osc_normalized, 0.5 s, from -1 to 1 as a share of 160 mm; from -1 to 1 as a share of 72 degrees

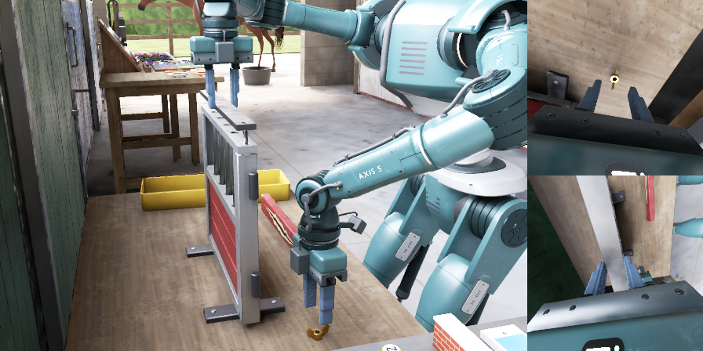R 510 26 377, 1 -1 -100, -100 1 -1, 32. L 410 284 60, 0 1 -100, -10 100 1, 48. Base. Camera 705 1036 552, -25 -92 -30, -96 27 -1

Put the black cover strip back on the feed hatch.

[0.000, -0.001, -0.151, 0.000, 0.000, 0.000, 0.99, 0.000, 0.000, 0.000, 0.000, 0.000, 0.000, 0.12, 0.000, 0.000, 0.000]
